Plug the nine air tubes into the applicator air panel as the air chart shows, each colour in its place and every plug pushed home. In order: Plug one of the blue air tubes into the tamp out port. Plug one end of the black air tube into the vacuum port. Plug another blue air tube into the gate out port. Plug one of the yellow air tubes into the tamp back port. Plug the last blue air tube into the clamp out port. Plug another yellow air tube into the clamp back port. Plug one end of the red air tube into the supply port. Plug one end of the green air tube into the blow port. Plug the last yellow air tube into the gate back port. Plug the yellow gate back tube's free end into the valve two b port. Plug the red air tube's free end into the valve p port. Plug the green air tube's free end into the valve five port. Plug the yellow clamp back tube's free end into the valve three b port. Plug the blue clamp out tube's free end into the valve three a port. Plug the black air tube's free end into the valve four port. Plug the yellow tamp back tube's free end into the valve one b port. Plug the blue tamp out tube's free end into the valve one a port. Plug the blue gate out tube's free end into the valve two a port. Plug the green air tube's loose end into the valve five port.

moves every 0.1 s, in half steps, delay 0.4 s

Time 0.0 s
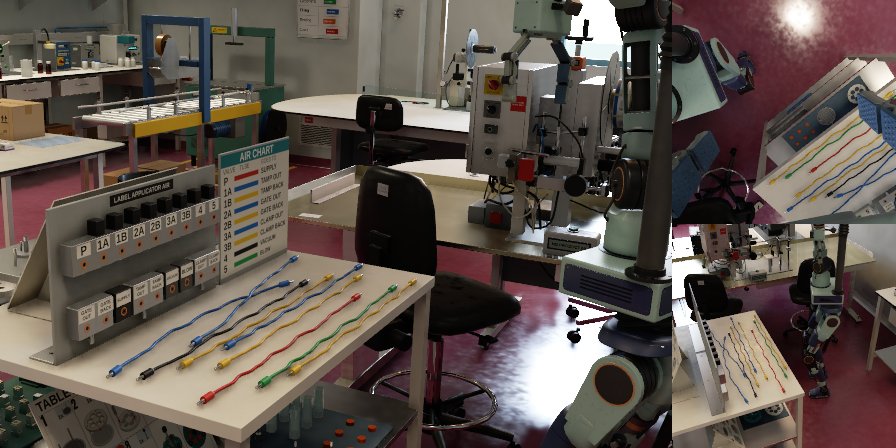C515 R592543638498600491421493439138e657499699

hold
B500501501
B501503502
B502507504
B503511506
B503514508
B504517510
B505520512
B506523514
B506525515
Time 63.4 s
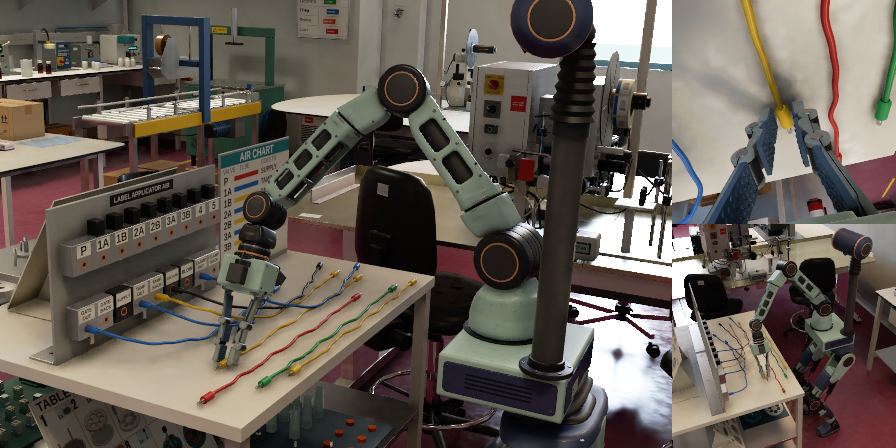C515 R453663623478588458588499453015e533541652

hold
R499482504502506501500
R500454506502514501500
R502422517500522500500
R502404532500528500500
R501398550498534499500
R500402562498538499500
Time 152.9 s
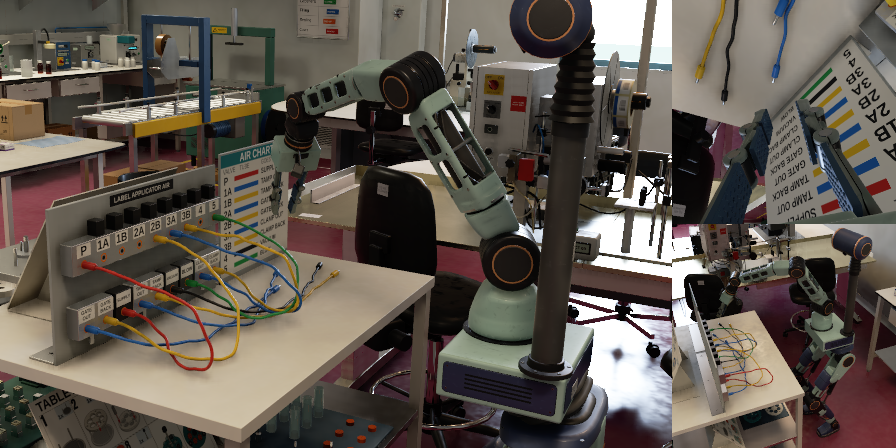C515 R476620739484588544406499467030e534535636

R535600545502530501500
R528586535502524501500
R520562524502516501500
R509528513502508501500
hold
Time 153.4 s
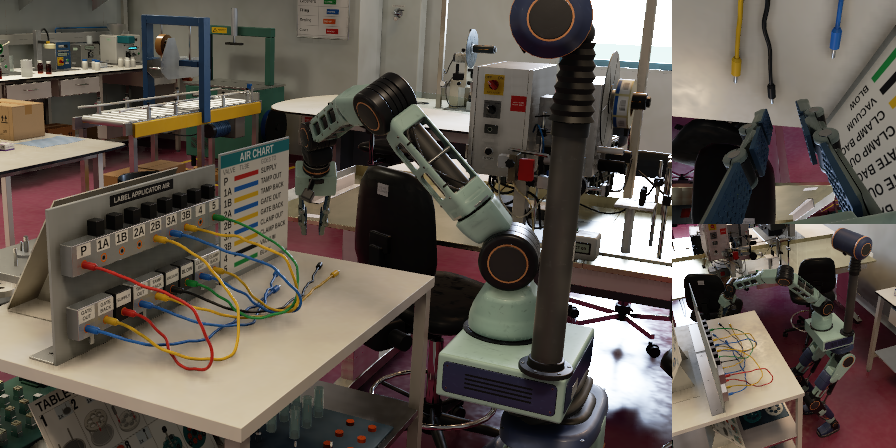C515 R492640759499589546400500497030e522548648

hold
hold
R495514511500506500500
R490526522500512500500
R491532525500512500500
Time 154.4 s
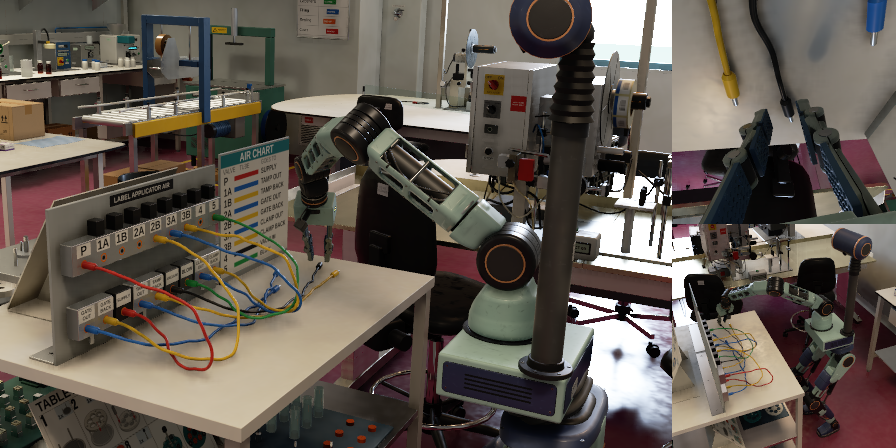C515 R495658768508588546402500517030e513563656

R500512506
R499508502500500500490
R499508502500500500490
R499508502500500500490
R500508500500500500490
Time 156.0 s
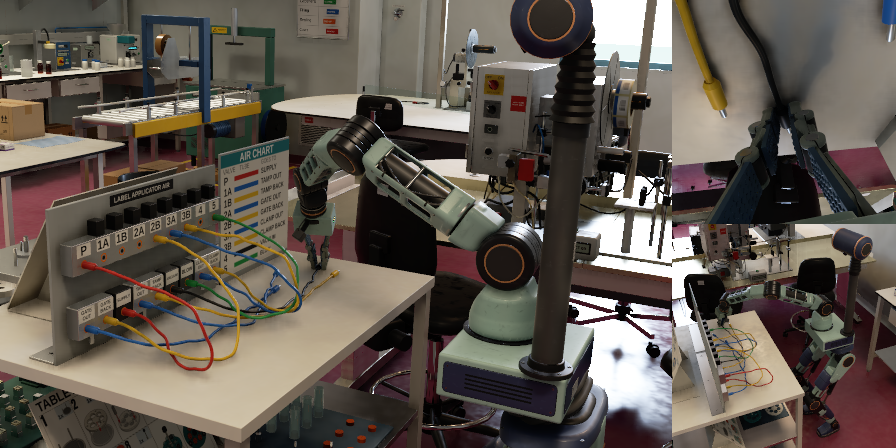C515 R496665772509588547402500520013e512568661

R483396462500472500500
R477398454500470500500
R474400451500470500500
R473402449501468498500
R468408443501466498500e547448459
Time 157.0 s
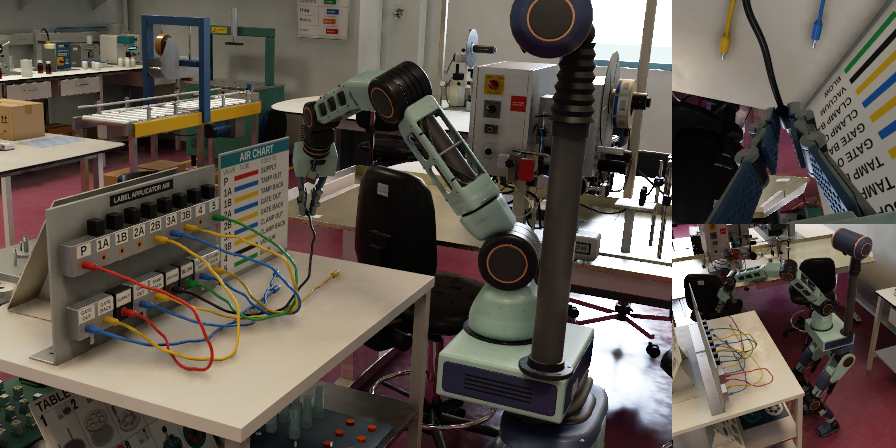C515 R486623755489587547403500477013e531539645

R443500397500468500500
R445502398498468499500
R445504398498468501500
R445504400499468502500
R440508407500468500500
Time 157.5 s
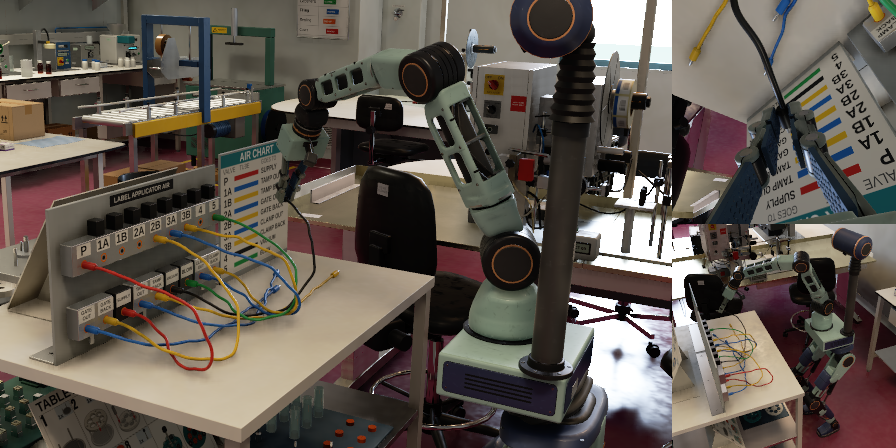C515 R474611734475587542414500450013e544529633

R438512417500468500500
R437520452500472500500
R438526483499476502500
R448528507498482501500
R460524516499486502500
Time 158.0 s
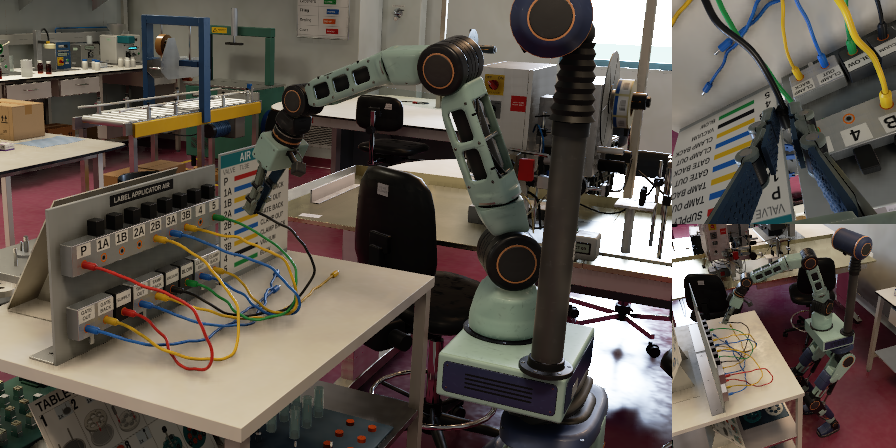C515 R457612704462587533435500424013e550526628

R478514513
R493504504
hold
hold
hold
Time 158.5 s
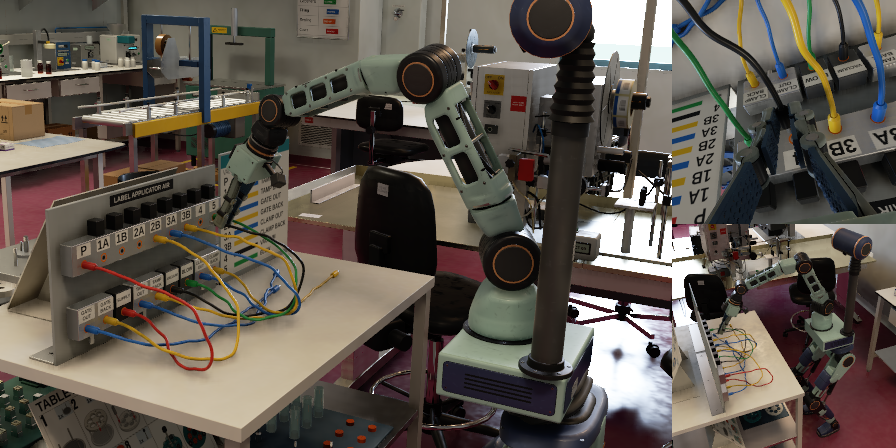C515 R442618699457587524452500412013e541531632

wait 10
R498500501
R493498504
R486498506
R483498508
R484500506
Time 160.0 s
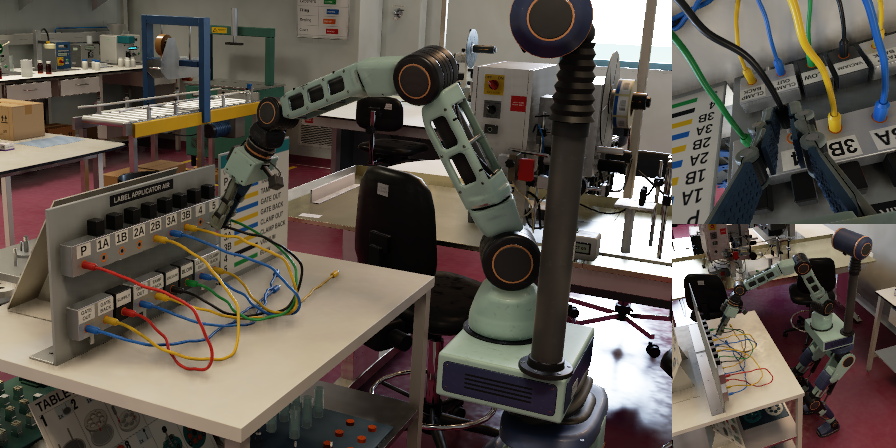C515 R441619700456587524452500412013e540531632

R481498507
R478500511
R478500513501500502500
R475500514503500505500
R476500512504500507500
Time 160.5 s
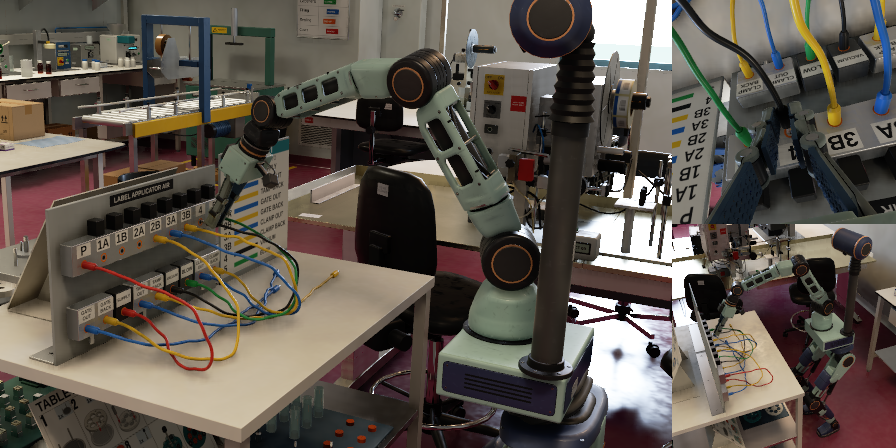C515 R438618701456587524452500412013e537533633

R473498513
R480498511
R483498510
R490498506501500502500
R498498501500500500500e498500491
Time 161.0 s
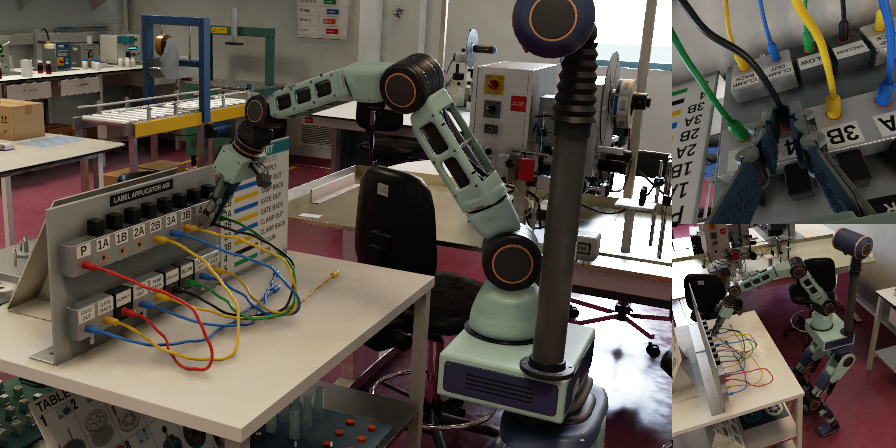C515 R434619703455586524452500412013e534535635

R502498499
R505498497
hold
hold
R500498500
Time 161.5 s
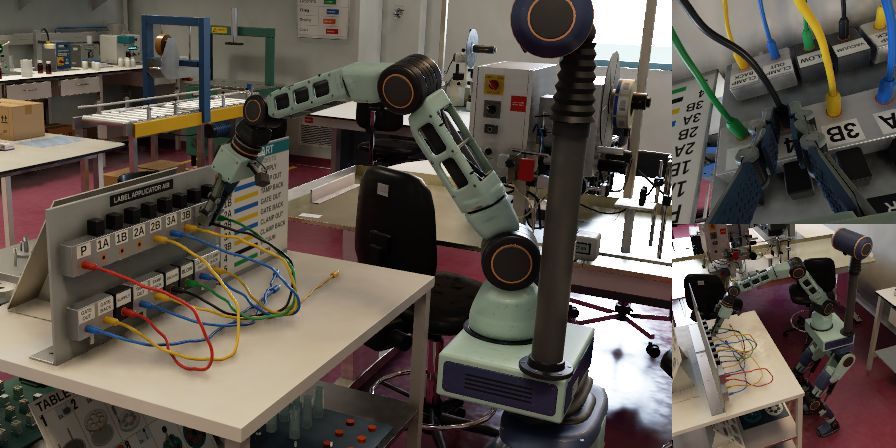C515 R434619703456587523453500412013e533536635

hold
hold
hold
R502500499500500500513
hold
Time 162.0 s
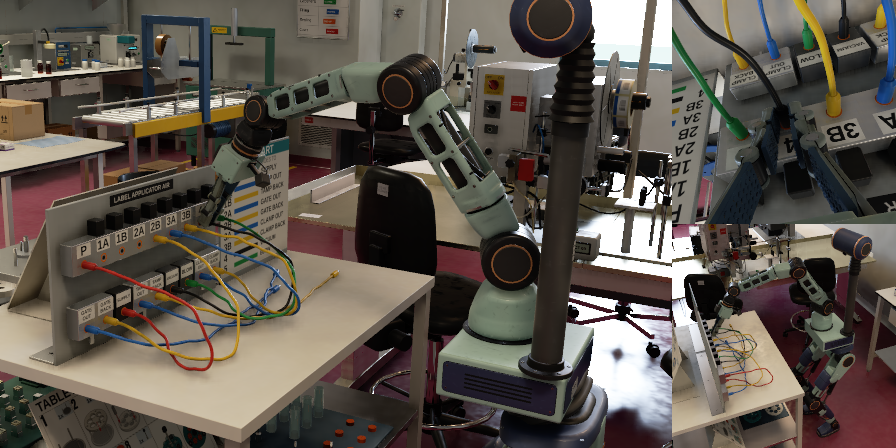C515 R434619703456586524452500412013e533535634

hold
hold
R500498500500500500504
R511482497500504500500
R526462495500510500500
R556458513498524499500
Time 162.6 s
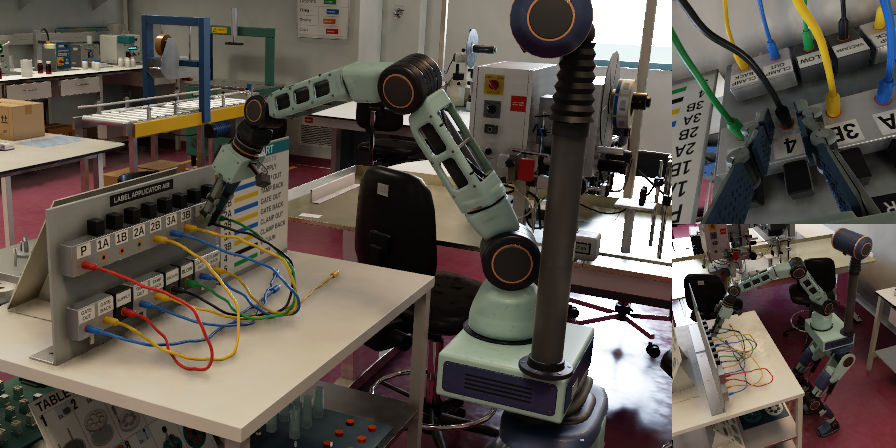C515 R434619703456586524452500412026e534535634

R583468544499540498500
R598484566499550498500
R600498575498552499500
R597514576498552499500
R599528577499554498500
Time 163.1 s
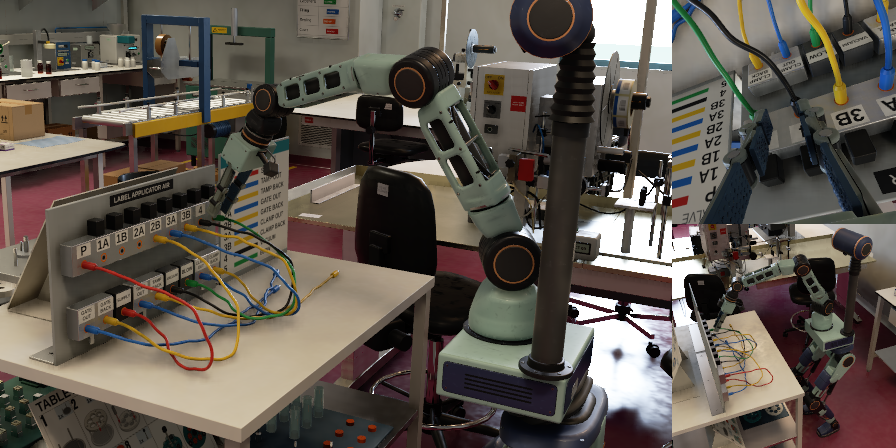C515 R443611705459587529441500419030e538532631

R596534572501554498500e475512493
R596536572501554498500
R593544569499552498500
R585556567499552498500
R575574558501554498500
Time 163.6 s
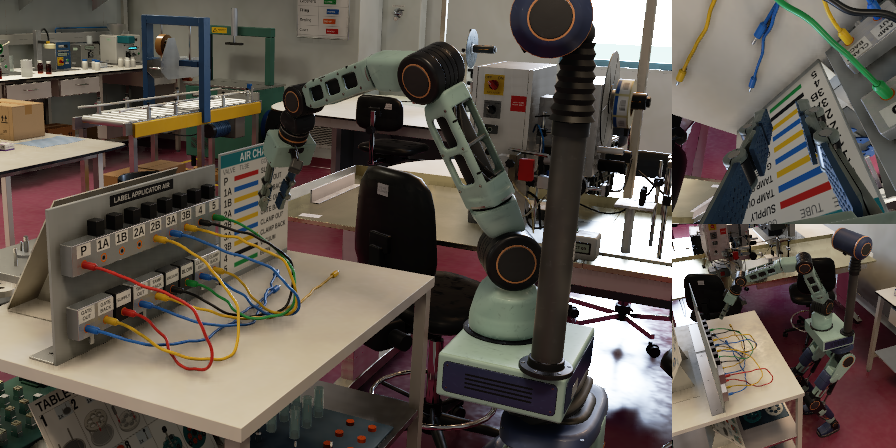C515 R470614725478587543410499456030e542530629

R567590550500554500500
R552600539500550500500
R541606532500548500500
R527594522500540500500
R519568515500528500500
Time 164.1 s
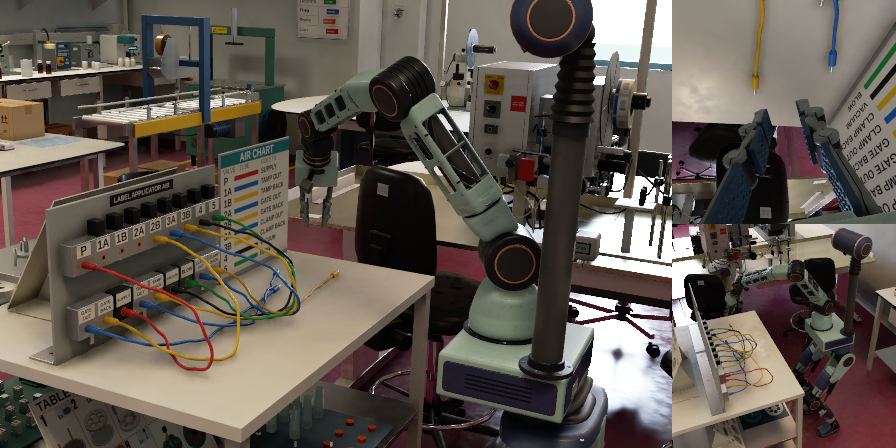C515 R494630742502588547400500505030e530537632

R512536508500516500500
R506514502
hold
hold
hold
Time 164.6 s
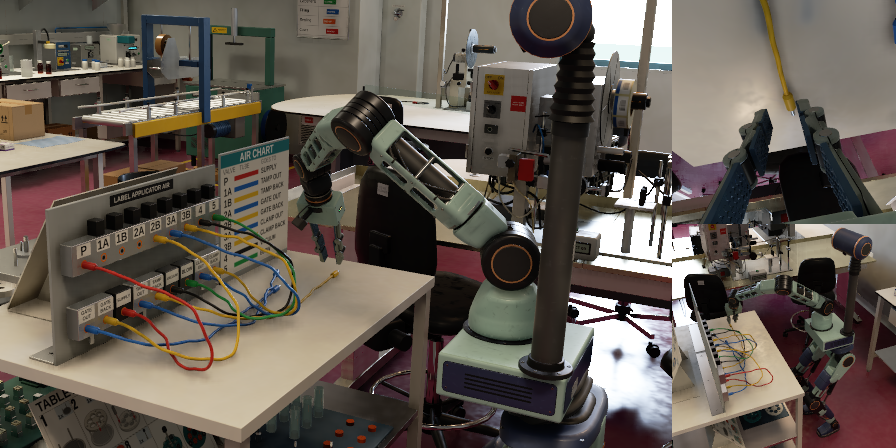C515 R503653749519588543409500540030e514554640

hold
R498518514500498500500
R499534527
R501538527500498500500
R503532519
R504528516
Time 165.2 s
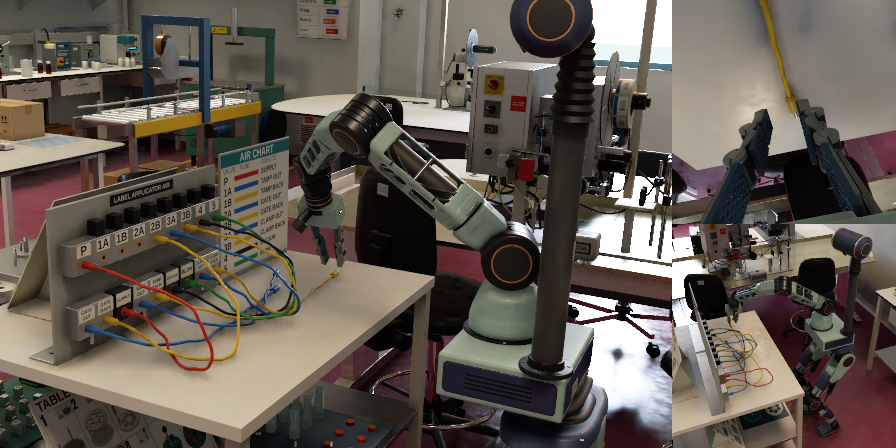C515 R503654749519588543409500541030e513556641

R503526511
R504516507
hold
R499504502
R500504500500500500490
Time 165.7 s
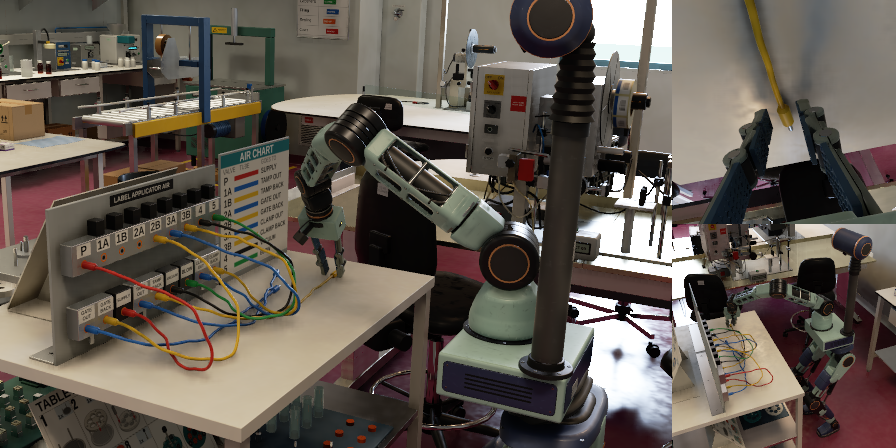C515 R504664755519588543408500540030e511561647

R500504500500500500490
R500504500500500500490
R500504500502500501479
hold
R498502501
hold
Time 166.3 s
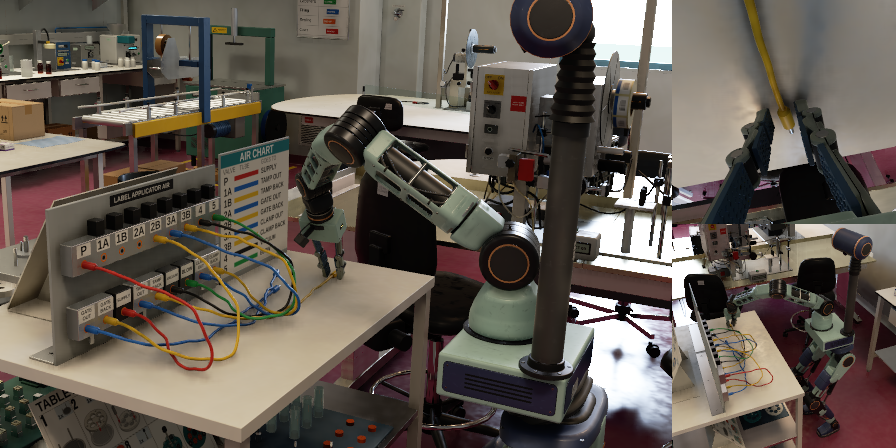C515 R504665755519588543408500540021e510562649

hold
hold
R499478498
R501454490e510478480
R519438468e519458462
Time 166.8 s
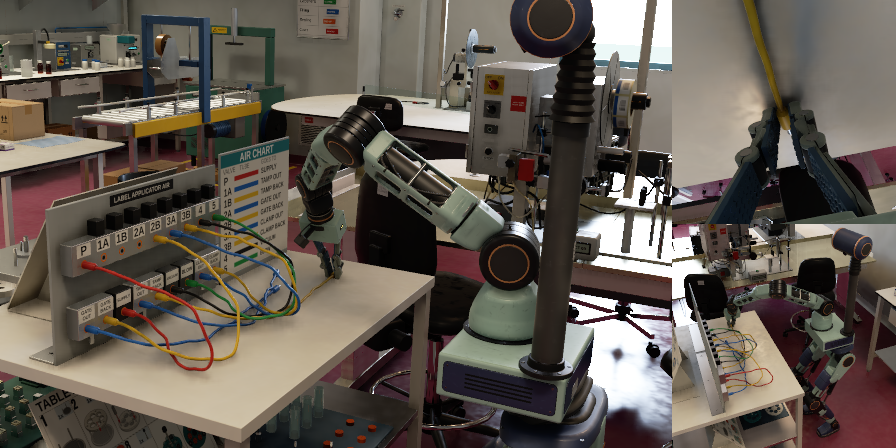C515 R505665756519588543408500540013e510562648

R537442442498500499500e528444443
R553464419
R563492407
R560504400499500498500
R554502394499496498500
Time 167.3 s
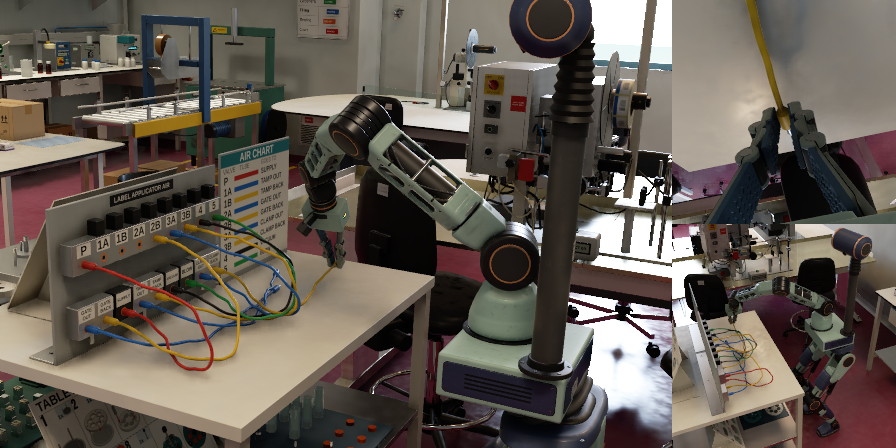C515 R507655751518588544408499540013e513557644

R536494390499492498500
R516488382498488499500
R490480385498484499500
R472476391499480498500
R459472393499476498500
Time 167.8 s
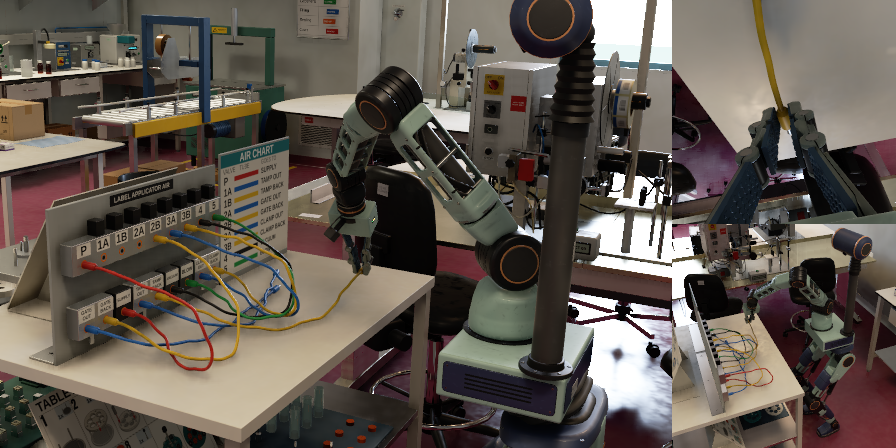C515 R521651724517588545407499537013e524542623

R451470398499476498500
R449468397499476498500
R446466396499474498500
R447466398500474500500
R445468400500474500500
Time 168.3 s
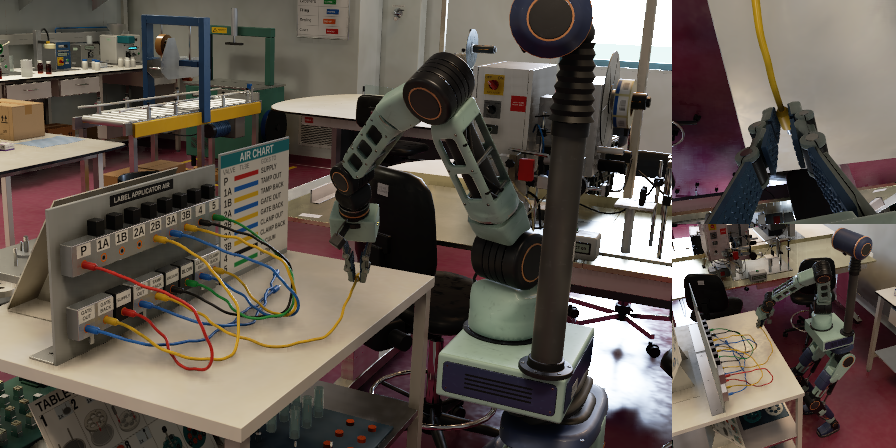C515 R515644694508588547402499519013e542533599

R440466403500474500500
R430464406500472500500
R419464416498468499500
R410464426498466499500
R401464438499464502500
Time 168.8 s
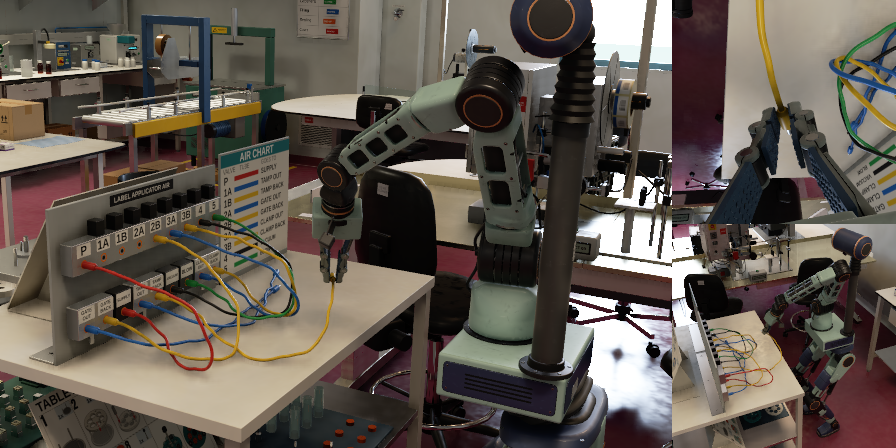C515 R503636670498588548400500497013e560533582

R394464448499462502500
R388466463499462502500
R383468472499462502500
R382468478501462502500
R385468481501462504500
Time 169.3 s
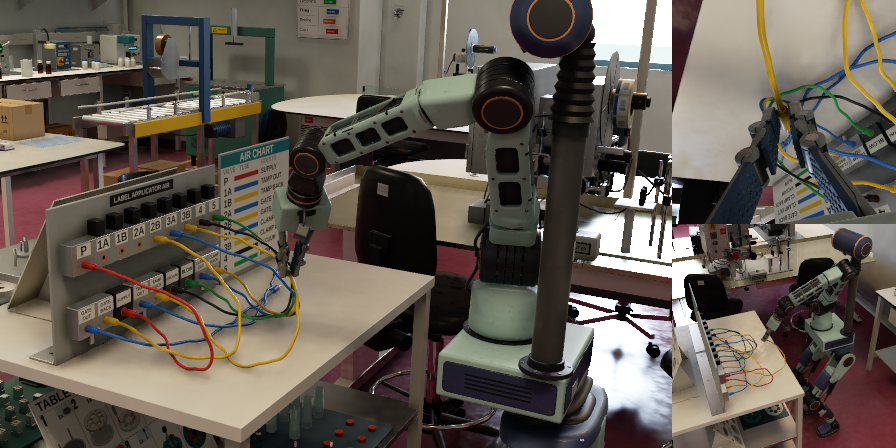C515 R478626647484588545406501465013e565533579

R381466480499460504500
R382468482499460504500
R385478487501462504500
R394488494501466502500
R410502504501470502500
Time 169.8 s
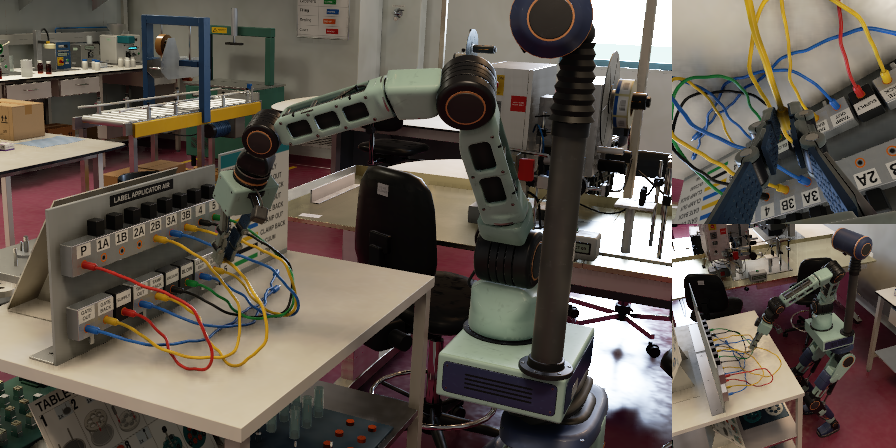C515 R447618640470588537424501435013e552533587

R427514515499476504500
R441520519499480504500
R453522520499484502500e463522521
R473516513
hold
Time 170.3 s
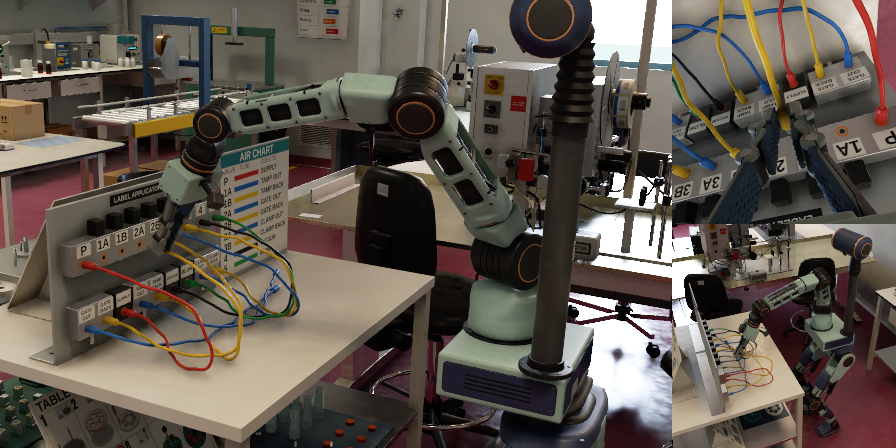C515 R420616638460588526447501415013e534539596

hold
hold
hold
hold
R498500501
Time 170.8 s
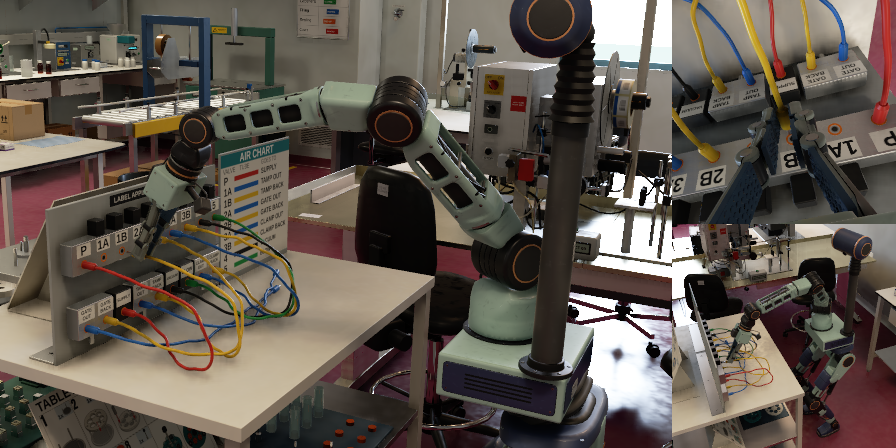C515 R412619642457588522455500411013e526543601

R491500502
R486498505500498500500
R486500506
R485500508
R483500510
R479498509
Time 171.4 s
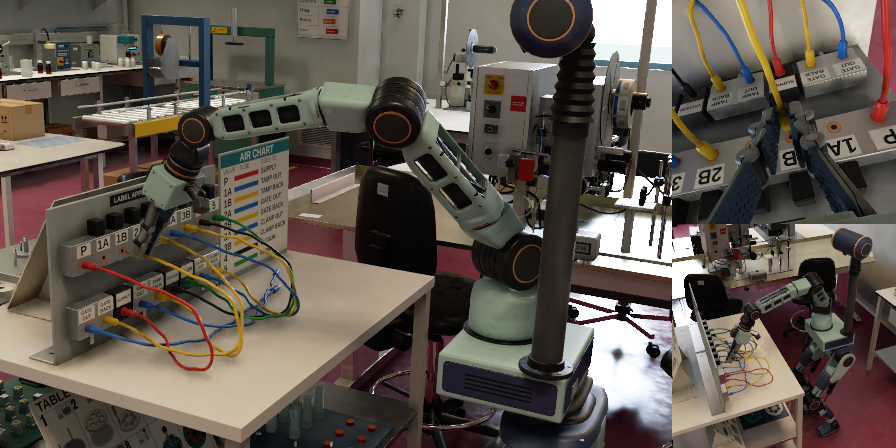C515 R411619642457587522455500411013e525544601

R476500512501500504500
R472500513502500507500
R472500513504500507500
R472500513504500507500
R478500511
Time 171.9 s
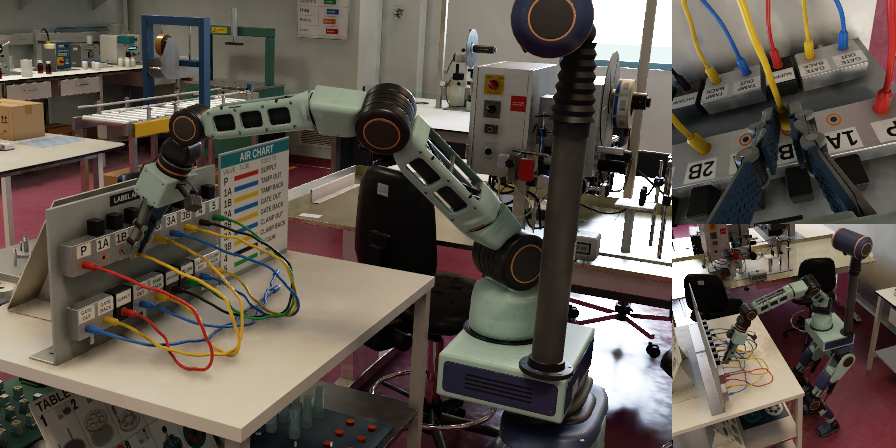C515 R407619644457588521455500411013e521547603

R479500509
R486500505501500504500
R495500503500500500500
R498500499
R502500499
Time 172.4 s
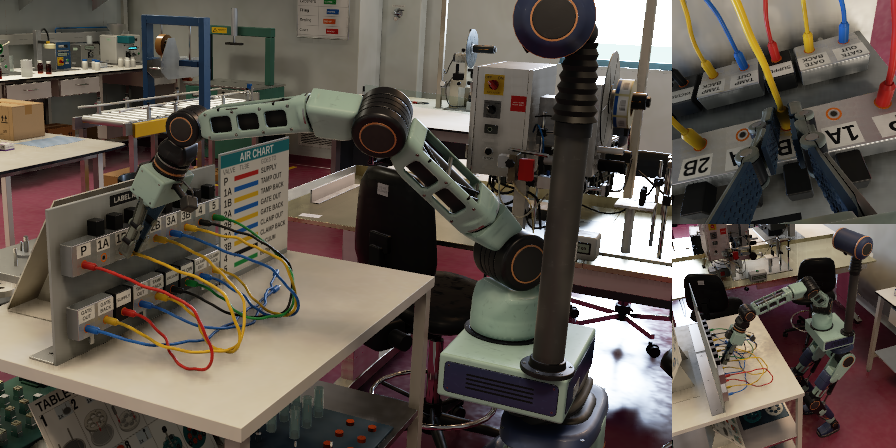C515 R405619645456587522455500411013e519549604

hold
hold
R502500499498500499513
hold
hold
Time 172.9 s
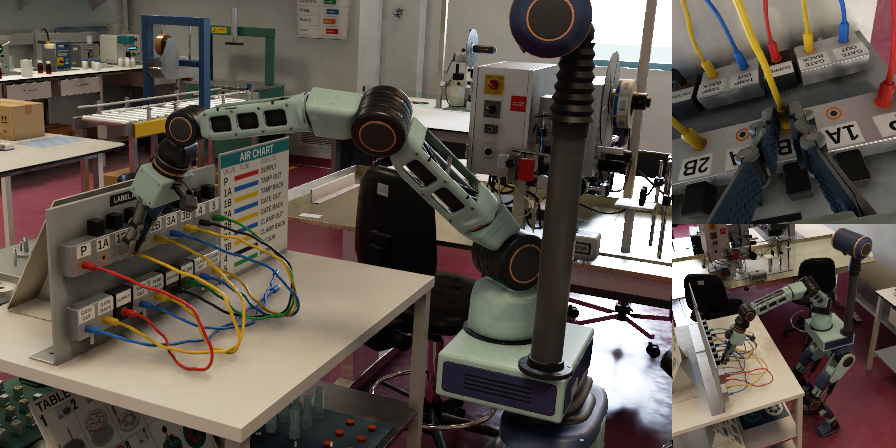C515 R405619645456587522455500411013e520548604

hold
R500496500500500500504
R511480497500502500500
R526464497500506500500
R556462513500514500500
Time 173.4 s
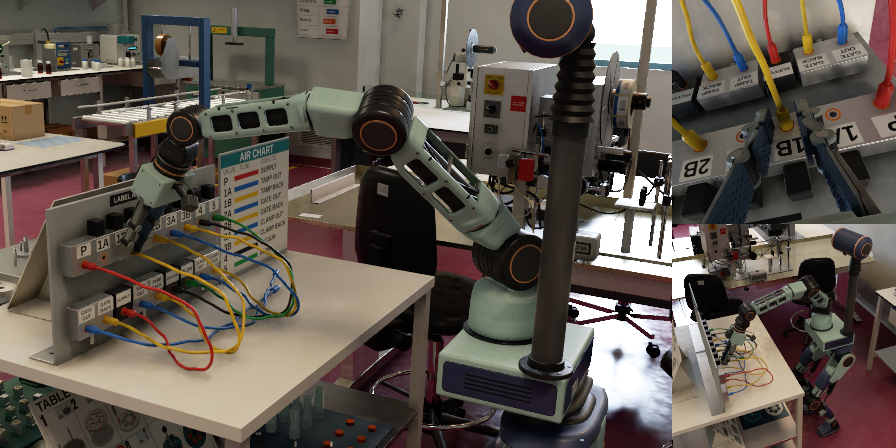C515 R405619645456587521455499411026e520548604

R584472533500522500500
R600482550500526500500
R603492557499528498500e561462490
R601500563499528498500e552470491
R596502568499530498500e546474498
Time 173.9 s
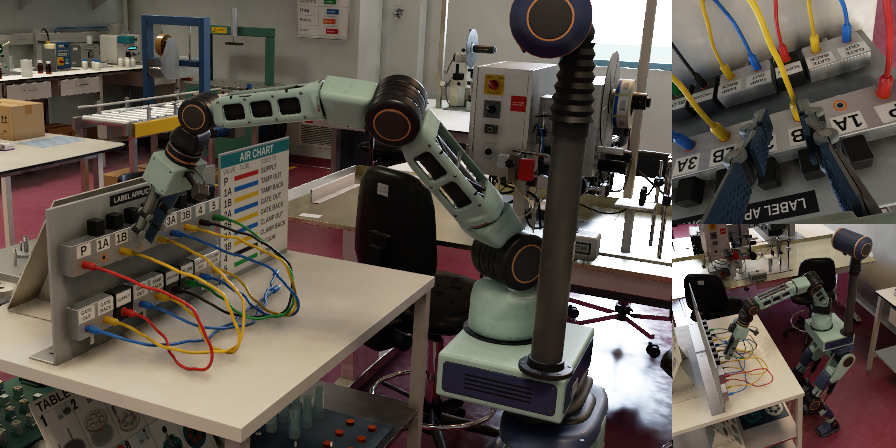C515 R414613647458587525448500414030e526543602

R587504578501530498500
R575510589501530496500
R558516599501530496500
R543520607501530498500
R534522609500528500500
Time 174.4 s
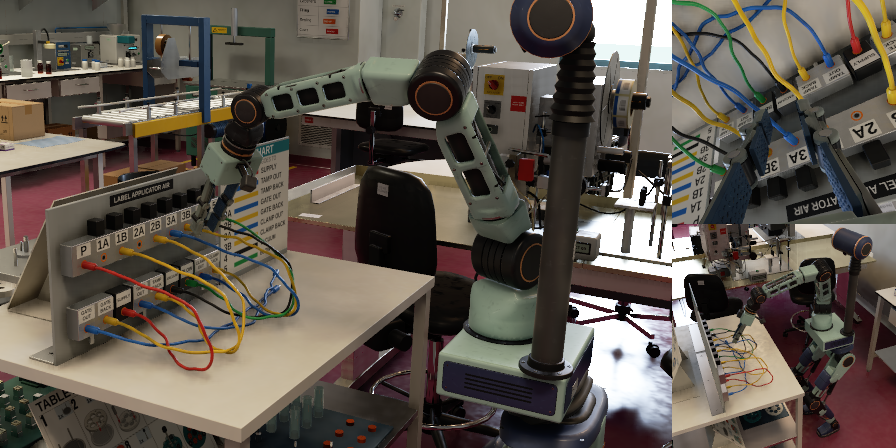C515 R441610663465587534428499430030e543532601

R532520610500528500500
R530520610501528498500
R530522612501528498500e442532536
R530526610500528500500e443536540
R531528608502528501500
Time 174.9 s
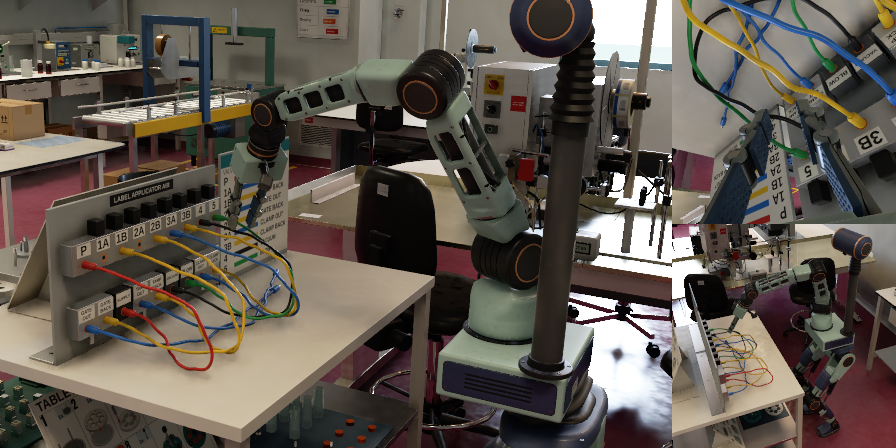C515 R454615688475588541414499450030e540533606

R528540603502528501500
R522554595501528502500
R518572586502528501500
R515584575502526501500
R512592563500524500500
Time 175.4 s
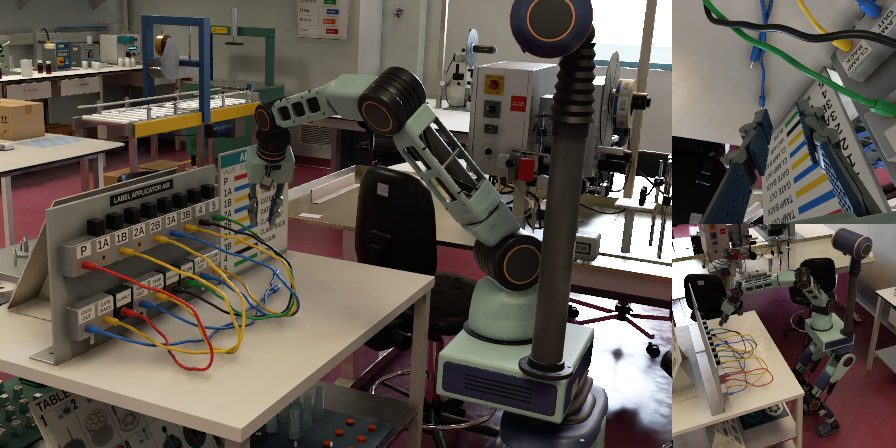C515 R464623721490588546403500477030e525541618

R509590556501524502500
R504574545501518502500
R504550530502512501500
R502526515
hold
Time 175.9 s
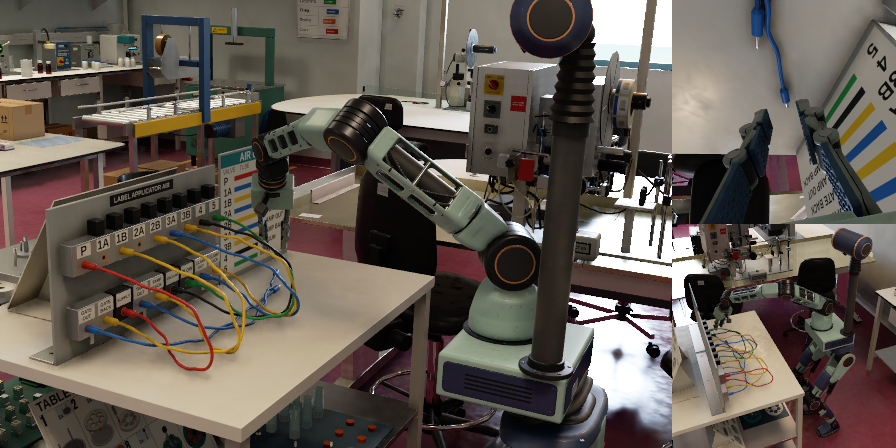C515 R469645742502589546400501503030e510557633

hold
hold
R505506505501500511494e504490499
R507514512501500521500
R510518517501500525500
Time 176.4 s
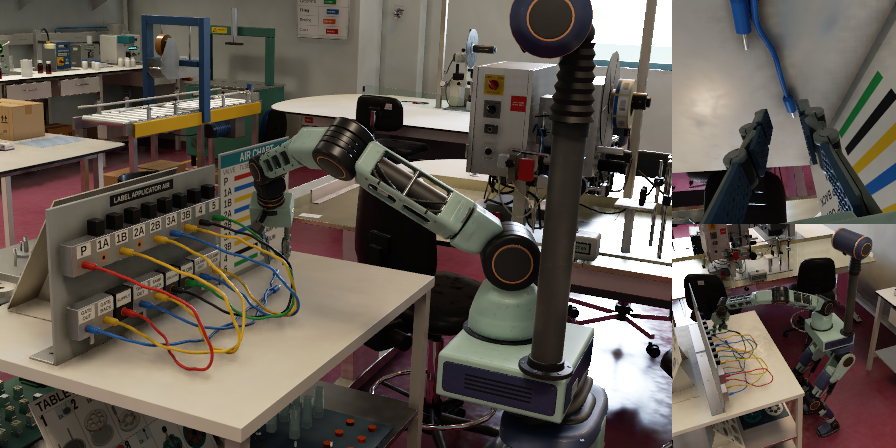C515 R470654748505588547401500511030e505566639

R509524519502498523500
R503526518502498515500
R498526516
R496528515
R494526513500500500476
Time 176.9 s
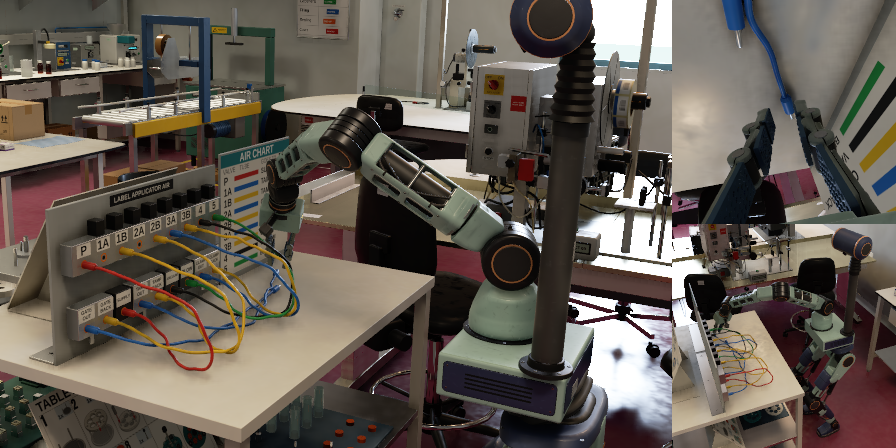C515 R471657750492587548402485511024e508562641

R495516509
R493506502
hold
hold
hold
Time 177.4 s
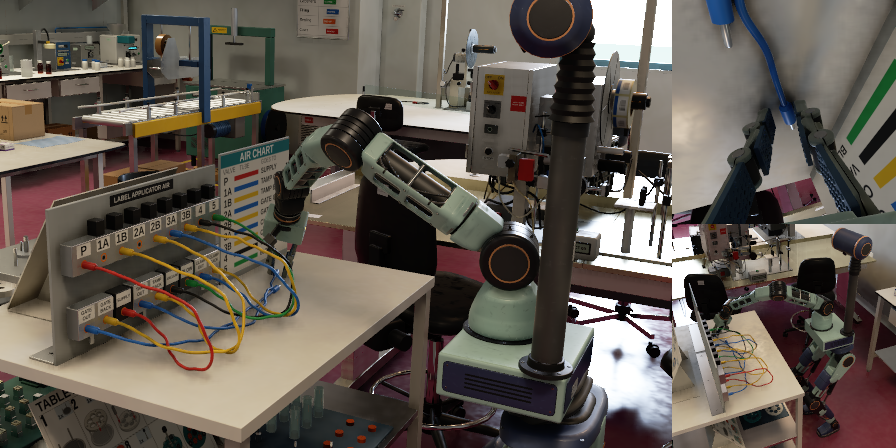C515 R471664755488587549402481510021e509563646

hold
hold
Re508492508
R500502500e519482520
Re527476530
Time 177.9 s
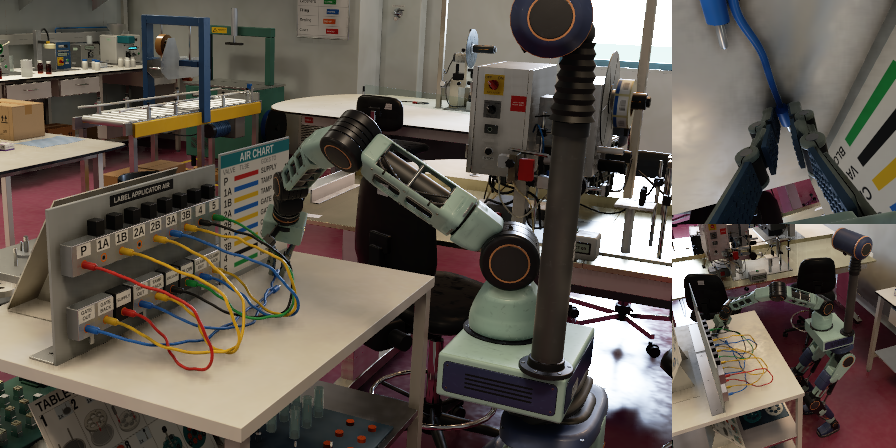C515 R470664755488587549402481510013e509564647

R501504502e530474533
Re530476533
Re530480533
Re530484533
R503504503e530486533
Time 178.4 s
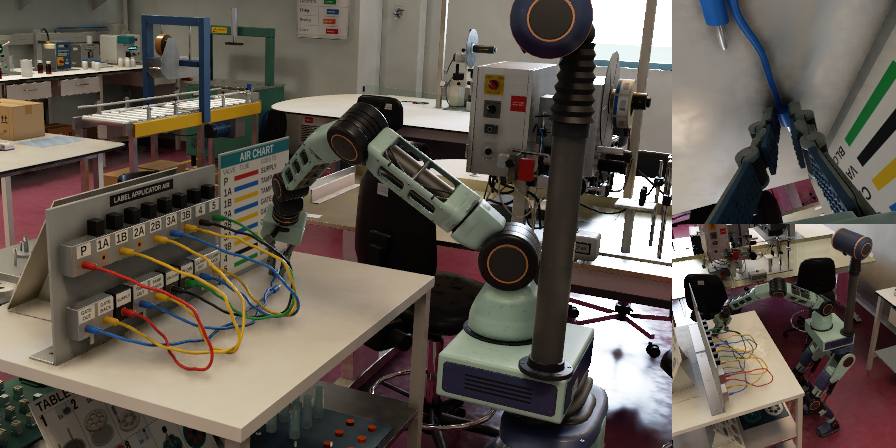C515 R470664755488586549402481510013e512561650

Re528486533
Re530488533
Re530492533
Re530494533
R504504501501502498500e530494535
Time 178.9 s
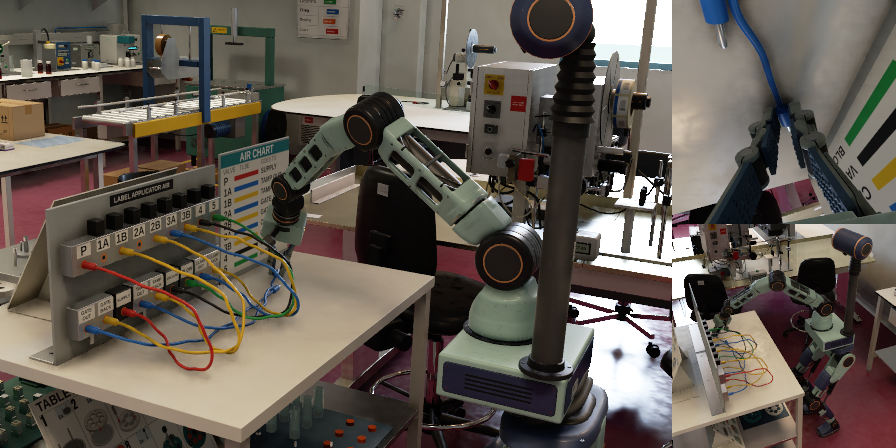C515 R470664755488587549402481510013e520556658

R504498501e531492531
R504474499
R511450491
R535438464
R561448444
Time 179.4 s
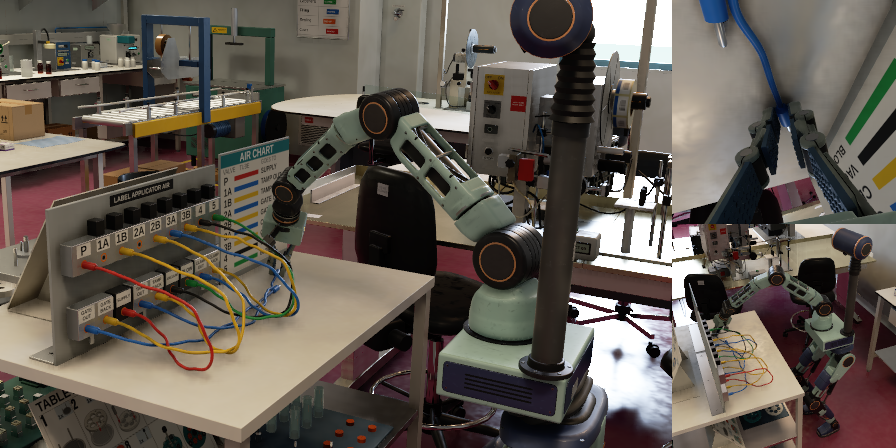C515 R470664754488586549402481510013e527553666

R580470429
R588494420498500499500
R593506418
R596506416
R592504415
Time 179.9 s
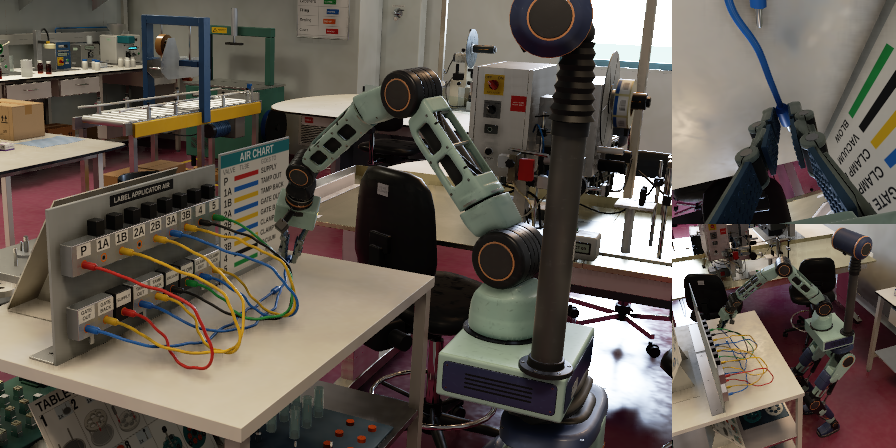C515 R479651746487586549402480510013e537542661

R584502411498500499500
R573498402499496498500
R552492394499492498500
R530486384499488496500
R505478383499482496500
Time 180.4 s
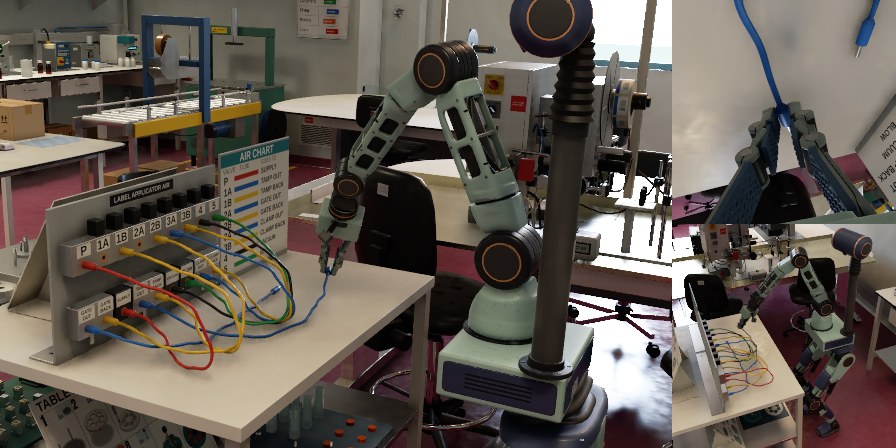C515 R501652725487586549402480509013e550528643

R480474385499480496500
R462472388497478495500
R448468388498476493500
R445466392500476494500
R441466390499476496500
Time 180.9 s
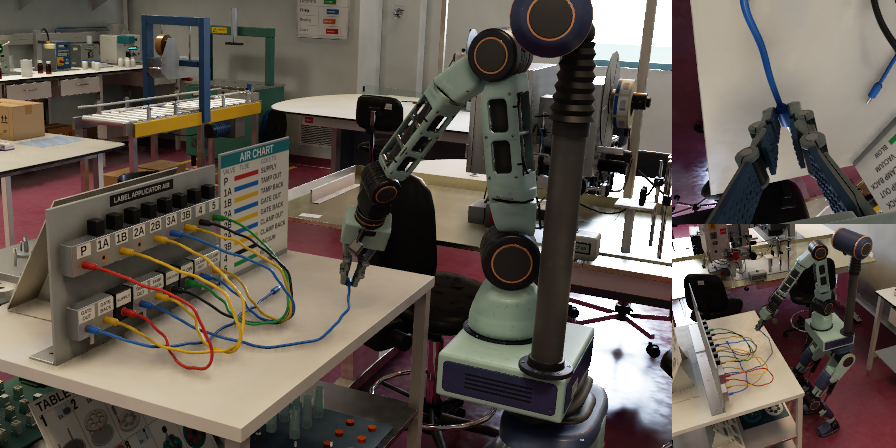C515 R513648696483586548402482499013e572521628

R440466392501474496500
R438464394501474496500
R432464399501474496500
R420462406499474496500
R411464417501472496500
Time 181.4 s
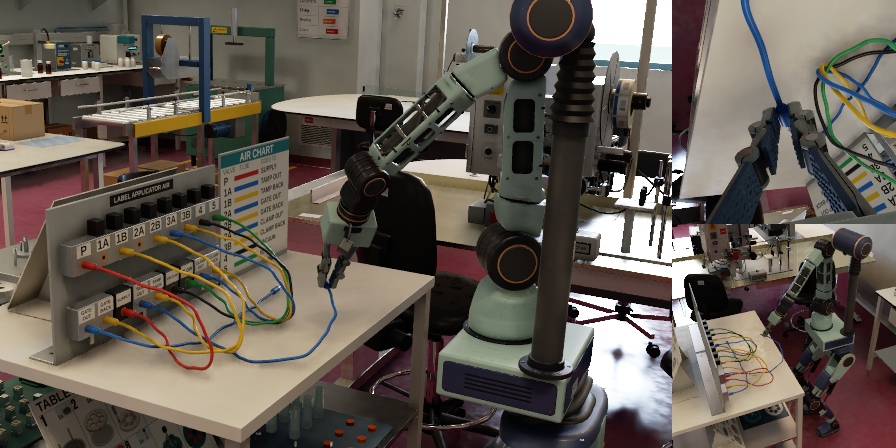C515 R499638664477587544404487476013e582520625

R403464432501472498500
R395464444502472499500
R389466459502472499500
R382468468502470499500
R384468477504472499500
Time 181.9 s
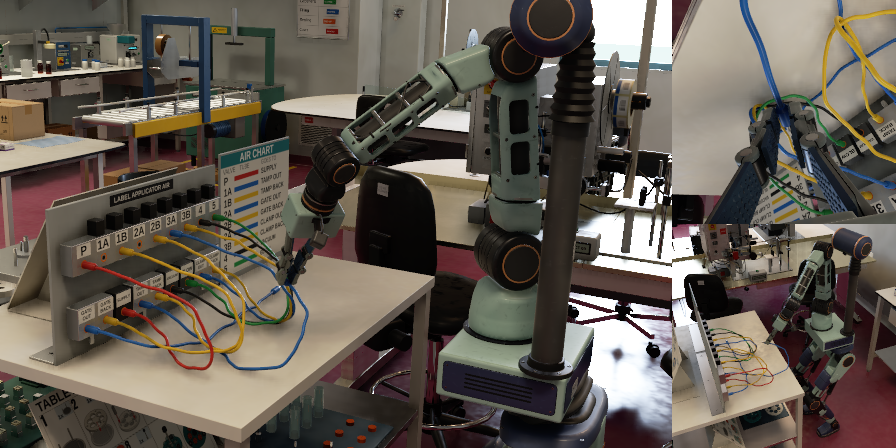C515 R478628639470587539412491453013e575520622

R383468480504472499500
R381468482504472499500
R378472483504472499500
R383478489504474501500e421540509
R391488495504476501500
